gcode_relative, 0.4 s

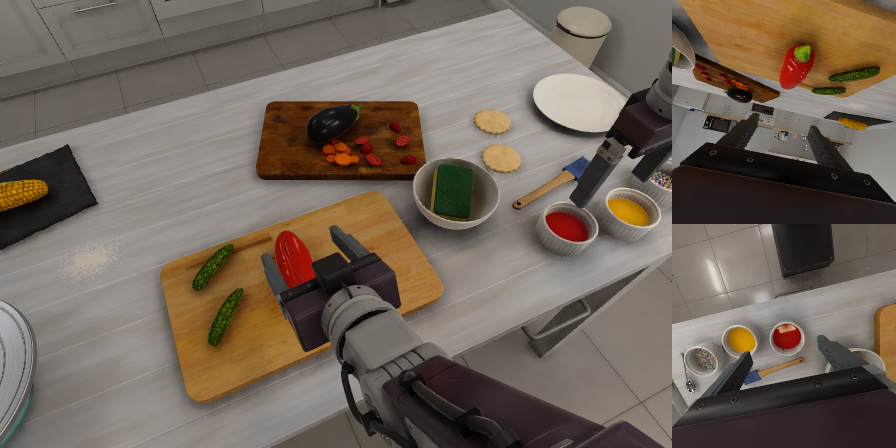R 505 -255 158, 0 0 -100, 0 100 0, 110. L 572 207 183, 88 4 -47, -4 100 0, 84. Camera 293 278 643, 53 -22 -82, -40 -91 -2

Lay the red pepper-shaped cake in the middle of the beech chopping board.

M2
